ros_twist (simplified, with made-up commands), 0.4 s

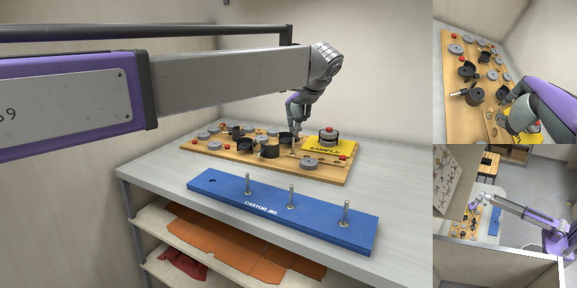R 869 -170 97, -1 0 -100, 78 63 -1, 4, tips 15 31 122, 15 64 123, 6 36 87, -9 31 78, -18 32 70. Base. Camera 167 -401 365, 74 55 -39, 57 -82 -7

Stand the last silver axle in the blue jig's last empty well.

twist: {linear: {x: 0.009, y: -0.001, z: 0.000}, angular: {x: 0.01, y: 0.00, z: -0.02}}
gripper: {position: 0.004}
thumb: {thumb_x: 0.000, thumb_y: 0.000, thumb_z: 0.000}
index: {index_x: 0.000, index_y: 0.000, index_z: 0.000}
middle: {middle_x: 0.000, middle_y: 0.000, middle_z: 0.000}
ring: {ring_x: 0.000, ring_y: 0.000, ring_z: 0.000}
little: {little_x: 0.000, little_y: 0.000, little_z: 0.000}
cmd_vel: {linear: {x: 0.000, y: 0.000}, angular: {z: 0.000}}
